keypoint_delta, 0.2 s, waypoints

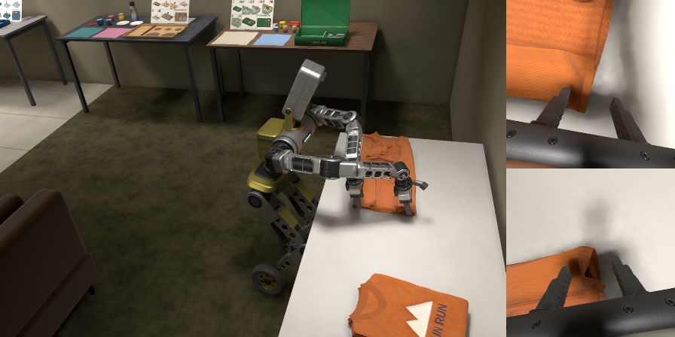R 571 1299 1496, 29 96 3, -30 12 -95, 60. L 371 1299 1555, 24 97 5, -30 12 -95, 61. Base. Camera 2133, -5 57 82, 100 9 0

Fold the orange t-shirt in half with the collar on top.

R507509508498501497498499496 L505509514498499497498501497 B500500500
